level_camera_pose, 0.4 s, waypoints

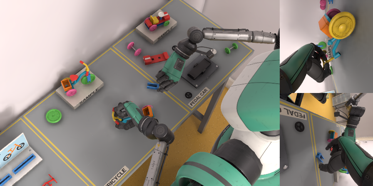R 153 1236 788, -54 84 7, -12 1 -99, 33, tips 15 14 124, 16 80 126, 6 44 75, -10 40 66, -22 39 60. L -18 1234 630, -83 55 1, 10 16 -98, 2, tips 18 -34 106, 18 -57 108, 6 -45 62, -10 -43 56, -22 -42 51. Base. Camera 1277, 5 86 51, 100 -6 0
R538809447446584507488501401033t500500500i500500500m500500500r500500500l500500500 L495809407417555501510516402002t500500500i500500500m500500500r500500500l500500500 B500500500

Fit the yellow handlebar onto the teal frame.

R538809447446584507488501401034m501500500l500500499 L498811408417555501510516402000t500495498i501506497l501501501
